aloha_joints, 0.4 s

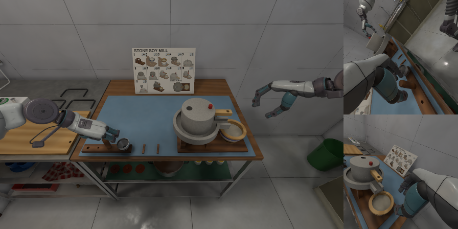R joints 108 85 -91 112 108 -40 -9, 633 -382 224, -1 29 -96, 87 48 14, 44, tips 21 26 153, 29 91 155, 6 90 154. L joints 124 77 -123 119 110 -35 -74, 571 300 98, 32 0 -95, 3 100 1, 46, tips 21 -25 153, 30 -91 155, 6 -91 155. Torso joints 471. Base. Head 0 46. Camera 202 0 633, 70 0 -72, 0 -100 0
[2.171, 1.346, -2.148, 2.081, 1.914, -0.608, -1.292, 0.39, 0.021, -0.025, 0.153, 0.030, -0.091, 0.155, 0.006, -0.091, 0.155, 1.880, 1.490, -1.587, 1.957, 1.878, -0.695, -0.152, 0.37, 0.021, 0.026, 0.153, 0.029, 0.091, 0.155, 0.006, 0.090, 0.154, 0.471, 0.000, 0.000, 0.000, 0.000, 0.801]

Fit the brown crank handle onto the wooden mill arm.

[2.158, 1.342, -2.148, 2.078, 1.911, -0.597, -1.297, 0.37, 0.021, -0.027, 0.153, 0.030, -0.089, 0.155, 0.006, -0.089, 0.155, 1.880, 1.490, -1.587, 1.957, 1.878, -0.695, -0.152, 0.37, 0.021, 0.025, 0.153, 0.029, 0.091, 0.155, 0.006, 0.090, 0.154, 0.471, 0.000, 0.000, 0.000, 0.000, 0.801]
